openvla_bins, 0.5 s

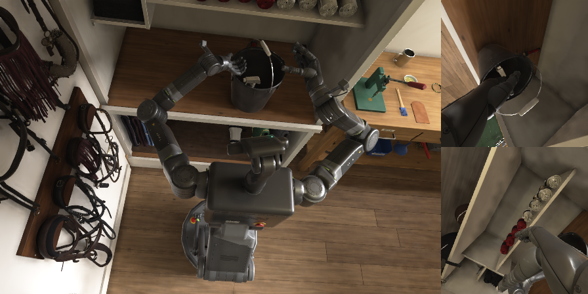R 236 -301 938, -87 -50 0, 45 -78 43, 96, tips 15 -12 123, 21 106 124, 4 106 125, -13 107 122, -28 104 102. L 111 -412 1247, 87 -48 15, 6 -21 -98, 0, tips 64 -96 80, 23 -80 105, 5 -84 111, -13 -79 106, -32 -69 91. Camera 2212, 10 -43 -90

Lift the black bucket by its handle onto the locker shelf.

done
